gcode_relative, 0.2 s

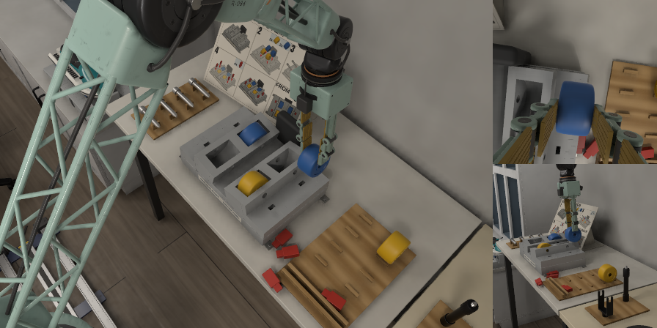R 811 14 219, -1 -15 -99, 0 -99 15, 50. Camera 230 -343 1092, 39 41 -82, 75 -66 2

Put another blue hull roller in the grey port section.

G91 G1 X-11.0 Y49.6 Z3.4 A-1.9 B-0.6 C0.0 S38.8
